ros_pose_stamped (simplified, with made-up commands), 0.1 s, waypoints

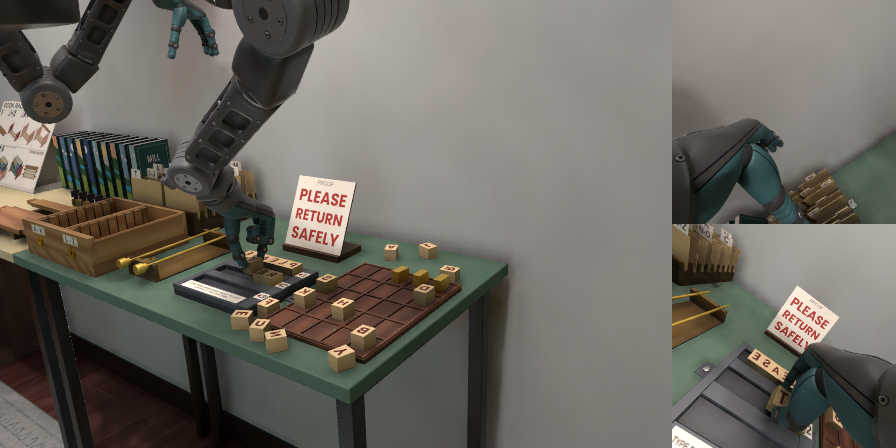R 248 -243 859, 1 1 -100, 100 1 1, 13, tips 15 27 124, 15 67 125, 6 44 63, -10 42 56. L 458 116 1211, 0 0 -100, -100 0 0, 96, tips 15 12 123, 21 -106 124, 4 -106 125, -13 -107 122. Camera -414 -1000 1235, 73 61 -31, 63 -78 -6
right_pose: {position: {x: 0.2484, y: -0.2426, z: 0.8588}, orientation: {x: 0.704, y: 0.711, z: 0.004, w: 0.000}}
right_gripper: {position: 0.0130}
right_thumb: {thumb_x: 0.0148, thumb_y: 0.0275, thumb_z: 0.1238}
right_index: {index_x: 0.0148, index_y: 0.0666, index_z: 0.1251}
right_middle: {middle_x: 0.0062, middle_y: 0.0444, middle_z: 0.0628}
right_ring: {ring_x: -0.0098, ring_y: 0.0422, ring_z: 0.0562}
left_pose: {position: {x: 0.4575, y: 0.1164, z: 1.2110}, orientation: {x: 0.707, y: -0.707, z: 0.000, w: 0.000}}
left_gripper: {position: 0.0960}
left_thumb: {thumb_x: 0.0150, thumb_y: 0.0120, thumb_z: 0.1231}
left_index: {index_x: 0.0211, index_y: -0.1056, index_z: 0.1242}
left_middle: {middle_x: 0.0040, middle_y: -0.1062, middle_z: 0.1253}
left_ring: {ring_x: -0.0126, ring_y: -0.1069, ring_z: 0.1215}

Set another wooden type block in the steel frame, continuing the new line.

right_pose: {position: {x: 0.2482, y: -0.2442, z: 0.8447}, orientation: {x: 0.704, y: 0.710, z: 0.008, w: -0.003}}
right_gripper: {position: 0.0000}
right_thumb: {thumb_x: 0.0154, thumb_y: 0.0382, thumb_z: 0.1210}
right_index: {index_x: 0.0163, index_y: 0.0559, index_z: 0.1223}
right_middle: {middle_x: 0.0062, middle_y: 0.0444, middle_z: 0.0627}
left_pose: {position: {x: 0.4574, y: 0.1161, z: 1.2114}, orientation: {x: 0.707, y: -0.707, z: 0.000, w: 0.000}}
